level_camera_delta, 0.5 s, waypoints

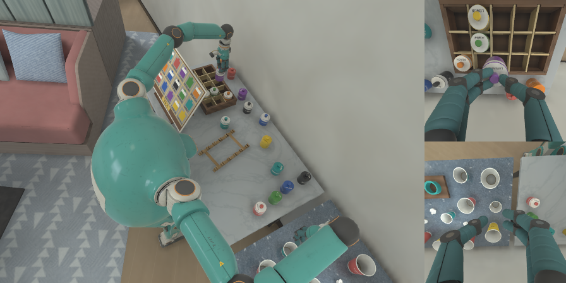R 387 861 139, -1 100 -1, -48 0 88, 25, tips 0 -21 145, 12 20 147, -12 20 147. L 142 1009 1115, 0 100 -3, -43 2 90, 7, tips 0 14 145, 12 -11 147, -12 -10 146. Base. Camera 1970, 8 85 52, 100 -9 0

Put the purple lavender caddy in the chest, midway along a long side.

R500500500t500499499i500500500m500500500 L499525522501497500493t500491496i500509497m500506498
